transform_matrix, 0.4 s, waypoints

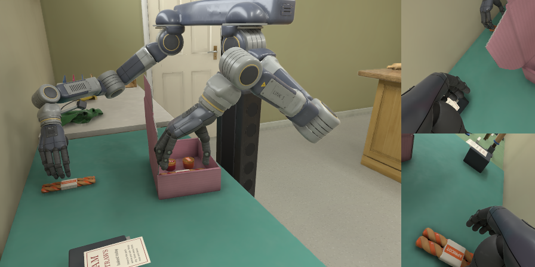R 568 -69 72, -8 2 -100, 27 96 0, 75, tips 15 2 124, 21 92 126, 4 92 125, -12 93 122, -28 94 107. L 391 346 203, 0 0 -100, -82 57 0, 76, tips 15 -1 124, 21 -92 126, 3 -92 126, -12 -92 121, -28 -94 107. Base. Camera 713 829 485, -57 -75 -35, -80 61 0
right matrix: -0.960 0.267 -0.084 0.568 0.266 0.964 0.021 -0.069 0.087 -0.002 -0.996 0.072; gripper: 0.075; thumb: 0.015 0.002 0.124; index: 0.021 0.092 0.126; middle: 0.004 0.092 0.125; ring: -0.012 0.093 0.122; little: -0.028 0.094 0.107
left matrix: -0.571 -0.821 -0.004 0.391 -0.821 0.571 -0.003 0.346 0.005 0.002 -1.000 0.203; gripper: 0.076; thumb: 0.015 -0.001 0.124; index: 0.021 -0.092 0.126; middle: 0.003 -0.092 0.126; ring: -0.012 -0.092 0.121; little: -0.028 -0.094 0.107
base: 0.000 0.000 0.000

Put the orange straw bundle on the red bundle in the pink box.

right matrix: -0.960 0.267 -0.083 0.568 0.266 0.964 0.022 -0.068 0.086 -0.001 -0.996 0.041; gripper: 0.063; thumb: 0.015 0.009 0.124; index: 0.021 0.087 0.126; middle: 0.004 0.087 0.125; ring: -0.012 0.087 0.122; little: -0.028 0.091 0.108
left matrix: -0.579 -0.816 0.001 0.391 -0.816 0.579 0.000 0.346 0.000 -0.001 -1.000 0.203; thumb: 0.015 0.000 0.125; ring: -0.012 -0.093 0.121; little: -0.028 -0.094 0.108
